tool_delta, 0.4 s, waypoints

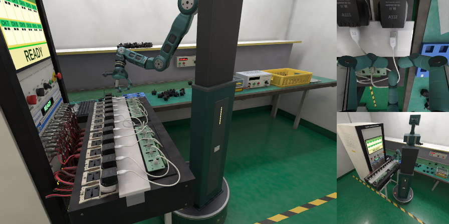R -309 355 1122, 0 100 0, 22 0 98, 23, tips 0 -20 136, 17 10 137, -17 10 136. Base. Camera 540, -1 41 91, 100 2 0

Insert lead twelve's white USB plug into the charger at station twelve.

R516489552502491500501t500499500i500500500m500500500 B500500500
